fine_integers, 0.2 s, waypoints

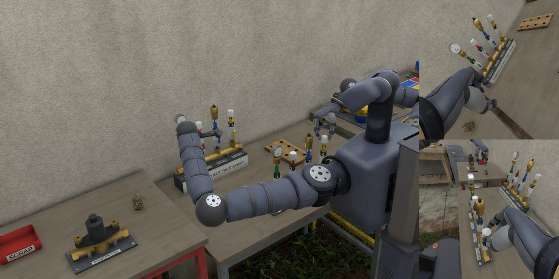R 391 -122 226, -41 31 -85, 57 82 2, 11, tips 15 28 124, 15 64 125, 7 45 62, -11 42 56, -22 42 51. L 501 393 254, 0 0 -100, -87 50 0, 17, tips 15 -24 124, 15 -69 125, 6 -43 74, -10 -40 66, -21 -39 60. Base. Camera -756 1034 1173, 75 -42 -50, -53 -85 -8
39129,-12242,22617,-7768,-24996,-2474,1146,1490,2803,12431,1501,6430,12546,652,4469,6246,-1055,4249,5596,-2206,4161,5111,50136,39250,25379,-15678,27218,-40,1698,1465,-2439,12405,1517,-6927,12520,609,-4348,7445,-959,-4004,6586,-2144,-3935,5959,0,0,0

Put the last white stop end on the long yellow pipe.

39092,-12096,22080,-7774,-24996,-2474,1417,1479,2522,12409,1529,6634,12536,651,4472,6240,-983,4207,5637,-2165,4158,5110,50087,39177,25320,-15650,27312,-1,1634,1476,-2476,12404,1499,-6948,12517,604,-4344,7390,-963,-4003,6540,-2108,-3923,5899,-1,0,-5
